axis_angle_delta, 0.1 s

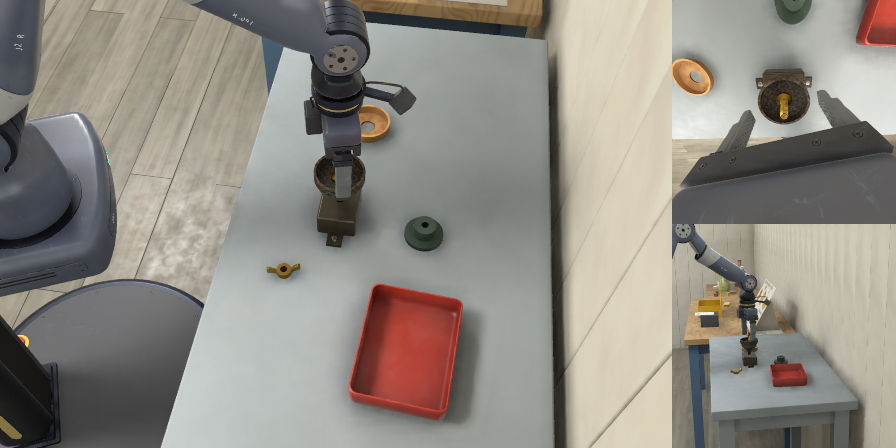R 512 -81 129, 0 0 -100, -16 -99 0, 92. Camera 339 -721 904, 15 56 -81, 96 -26 -1

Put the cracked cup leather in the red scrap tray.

position: 0.0 -0.1 -1.8; rotation: -0.11 -0.34 -0.93 0.7
